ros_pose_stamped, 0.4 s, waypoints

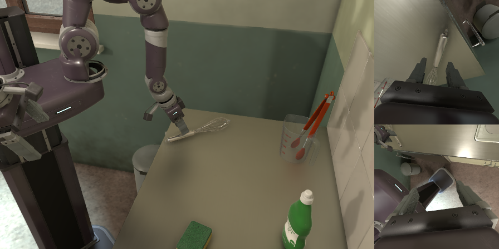R 293 -37 345, -6 35 -93, 81 -53 -25, 94. L 180 458 62, 14 35 -93, -96 27 -4, 50. Camera 927 -135 789, -61 51 -60, 64 77 0
right_pose: {position: {x: 0.2928, y: -0.0372, z: 0.3452}, orientation: {x: -0.874, y: -0.450, z: -0.057, w: 0.173}}
right_gripper: {position: 0.0940}
left_pose: {position: {x: 0.1805, y: 0.4576, z: 0.0620}, orientation: {x: -0.595, y: 0.780, z: 0.101, w: 0.165}}
left_gripper: {position: 0.0502}

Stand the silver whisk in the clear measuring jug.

right_pose: {position: {x: 0.2929, y: -0.0365, z: 0.3452}, orientation: {x: -0.874, y: -0.450, z: -0.057, w: 0.174}}
left_pose: {position: {x: 0.1810, y: 0.4615, z: 0.0217}, orientation: {x: -0.588, y: 0.785, z: 0.115, w: 0.157}}
